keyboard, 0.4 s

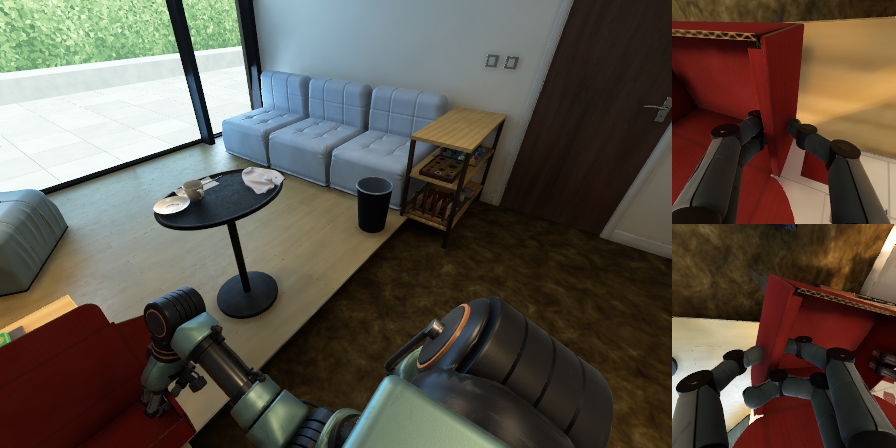R -338 639 283, -30 93 -21, -34 -31 -89, 1, tips 0 -30 139, 12 -2 136, -12 -22 97. L -488 644 132, -3 90 44, -64 32 -70, 4, tips 0 11 145, 12 -10 147, -12 -11 146. Base. Head -54 36. Camera 1562, 0 58 81, 100 0 0

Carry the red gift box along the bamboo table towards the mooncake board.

R> x1 L> x4 B 0 -120 0.7
